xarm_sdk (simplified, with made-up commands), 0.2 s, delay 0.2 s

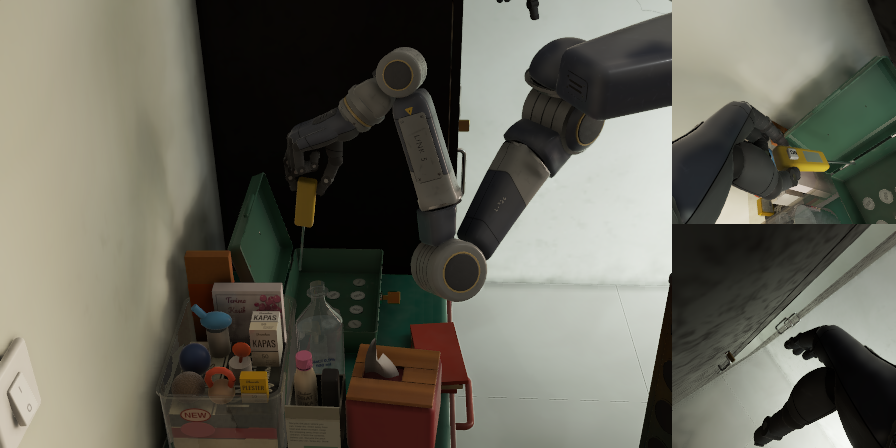R 458 77 428, 0 0 -100, 100 0 0, 96, tips 15 -12 123, 21 106 124, 4 106 125, -13 107 122, -28 104 102. L 178 603 299, -3 19 -98, -46 -87 -16, 13, tips 15 -28 124, 15 -68 125, 7 -43 65, -10 -41 58, -21 -40 53. Camera -1004 970 984, 81 -28 -52, -35 -94 -4
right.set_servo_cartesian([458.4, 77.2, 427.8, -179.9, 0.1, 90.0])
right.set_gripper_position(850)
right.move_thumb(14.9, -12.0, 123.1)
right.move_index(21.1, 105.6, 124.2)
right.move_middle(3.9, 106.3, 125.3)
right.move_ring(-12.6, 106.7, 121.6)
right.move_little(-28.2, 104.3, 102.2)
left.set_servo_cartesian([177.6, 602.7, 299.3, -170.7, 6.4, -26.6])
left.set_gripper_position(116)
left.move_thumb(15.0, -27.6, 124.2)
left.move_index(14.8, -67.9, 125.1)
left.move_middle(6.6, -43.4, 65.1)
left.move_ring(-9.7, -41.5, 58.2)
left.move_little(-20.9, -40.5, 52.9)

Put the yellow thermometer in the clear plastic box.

right.set_servo_cartesian([458.6, 77.6, 427.9, -179.9, 0.1, 90.0])
left.set_servo_cartesian([144.4, 664.9, 339.7, -172.6, 14.2, -24.2])
left.set_gripper_position(0)
left.move_thumb(15.4, -37.4, 121.6)
left.move_index(16.1, -58.4, 123.1)
left.move_middle(6.6, -44.4, 63.5)
left.move_ring(-9.8, -42.1, 57.1)
left.move_little(-20.6, -41.0, 51.8)
